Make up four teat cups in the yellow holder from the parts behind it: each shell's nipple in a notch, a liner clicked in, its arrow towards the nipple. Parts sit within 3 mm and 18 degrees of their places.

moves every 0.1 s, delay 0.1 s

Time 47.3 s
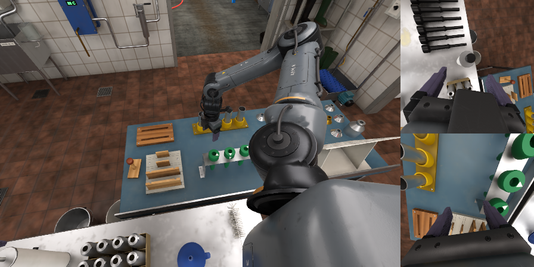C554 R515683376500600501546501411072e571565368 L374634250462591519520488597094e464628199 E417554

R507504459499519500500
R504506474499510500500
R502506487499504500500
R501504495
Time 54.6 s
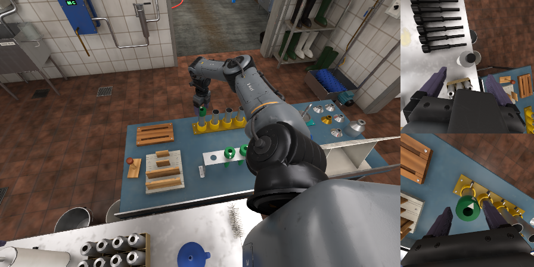C554 R503682431499600500565500576072e537576373 L373625248462590519520488597094e463618198 E417554

R513479474500493500500
R518492463500491500500
R521499455499489500500
R525499449499487500500
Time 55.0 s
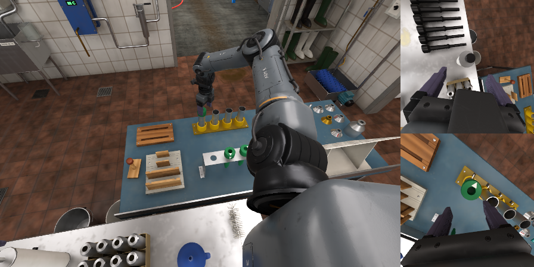C554 R509674418500600501556499583072e550557372 L373625248462590519520488597094e463618198 E417554

R528500444499485500500
R529501441499483500500
R528501440499483500500
R527500441499484500500e516476489
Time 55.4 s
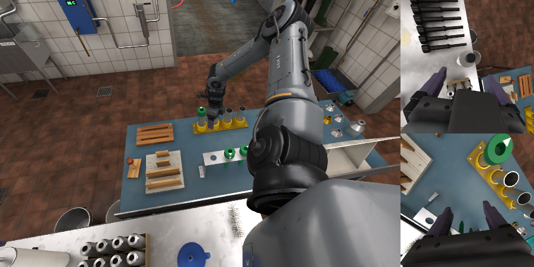C554 R521674394500600501535499594072e557541367 L373625248462590519520488597094e463618198 E417554

R528500442499484500500
R527501444499486501500
R524502451499488500500
R516505466500493500500
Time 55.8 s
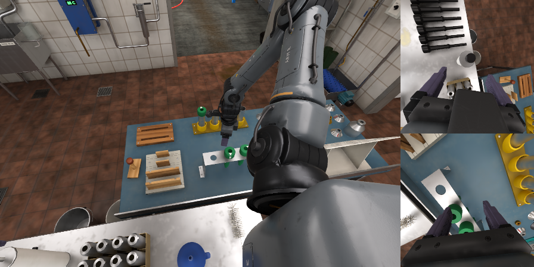C554 R533674369500600500513500599072e561534364 L373625248462590519520488597094e463618198 E417554

R509506480500497500500
R504505490
R502504497
hold
